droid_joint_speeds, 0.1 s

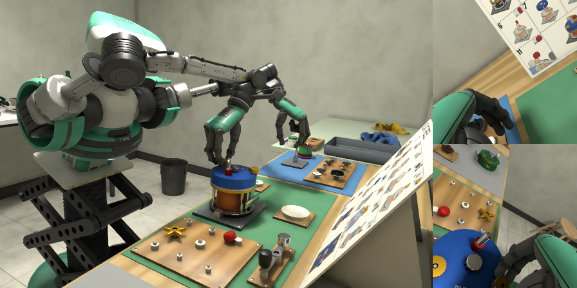R joints 147 -5 -118 65 123 -116 161, 547 -10 117, -1 1 -100, -26 -96 0, 19, tips 14 30 124, 24 63 125, 6 63 125, -10 41 57, -22 41 52. L joints 139 58 -101 103 77 -75 53, 637 235 132, 0 0 -100, -100 -9 0, 29, tips 15 -24 124, 24 -69 125, 6 -69 125, -10 -40 66, -22 -40 59. Torso joints 69. Base. Camera 923 -683 356, -49 83 -25, 85 52 5

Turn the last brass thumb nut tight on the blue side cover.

[0.00, 0.01, 0.01, 0.01, 0.00, 0.00, 0.01, 0.77, 0.000, -0.018, 0.001, -0.005, 0.023, 0.002, 0.000, 0.015, -0.002, 0.000, 0.000, 0.000, 0.000, 0.000, 0.000, 0.00, 0.00, 0.00, 0.00, 0.00, 0.00, 0.00, 0.69, 0.000, 0.000, 0.000, 0.000, 0.000, 0.000, 0.000, 0.000, 0.000, 0.000, 0.000, 0.000, 0.000, 0.000, 0.000, 0.000, 0.000, 0.000, 0.00]
